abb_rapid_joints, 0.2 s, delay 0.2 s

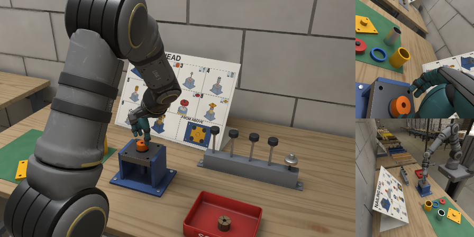R joints 11 23 16 112 51 30 -93, 491 113 141, 1 2 -100, 61 79 2, 39, tips 12 13 104, 21 65 105, 6 65 106. Torso joints 568. Base. Camera -177 -264 605, 82 33 -47, 38 -92 0
MoveAbsJ [11.5,22.7,15.9,112.5,51.2,29.6,-92.5], vmax, fine, tool0;
g_MoveTo 39.2;
Set_thumb [12.1,13.4,104.3];
Set_index [20.6,65.4,105.4];
Set_middle [5.7,65.0,105.6];
Set_torso [568.3];
Set_base [0.0,0.0,0.0];

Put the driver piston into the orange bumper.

MoveAbsJ [14.0,23.1,10.7,108.2,47.1,33.4,-87.3], vmax, fine, tool0;
g_MoveTo 49.3;
Set_thumb [13.1,8.4,104.3];
Set_index [19.6,70.4,105.4];
Set_middle [5.7,71.1,105.6];
Set_base [-0.1,-0.1,0.0];
